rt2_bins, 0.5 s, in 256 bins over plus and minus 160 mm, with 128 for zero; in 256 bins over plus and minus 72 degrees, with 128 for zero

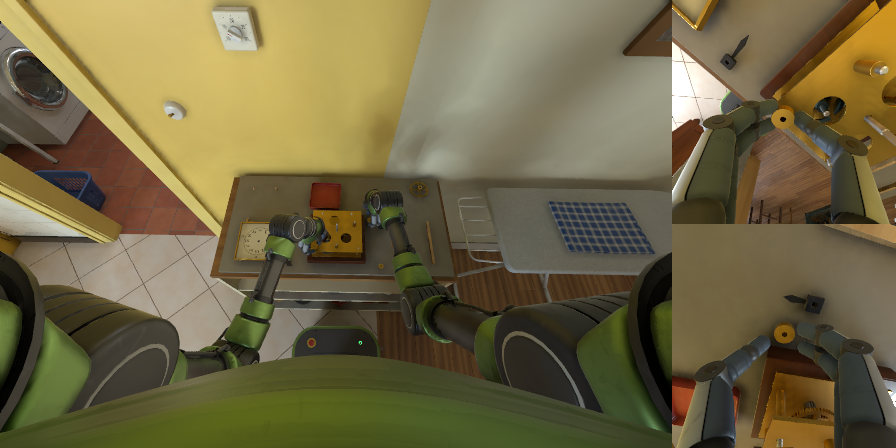R 586 -140 48, 0 0 -100, -95 -30 0, 30, tips 0 -24 145, 12 23 147, -12 23 147. L 437 76 119, -2 1 -100, 65 -76 -2, 17, tips 0 18 145, 12 -15 146, -12 -15 146. Base. Head 0 63. Camera 97 0 953, 45 0 -89, 0 -100 0

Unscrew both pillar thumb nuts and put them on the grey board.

0 128 128 128 128 128 128 195 128 128 128 128 128 128 128 128 128 128 128 128 128 129 85 205 128 139 130 128 119 130 128 119 129 128 128 128 128 128
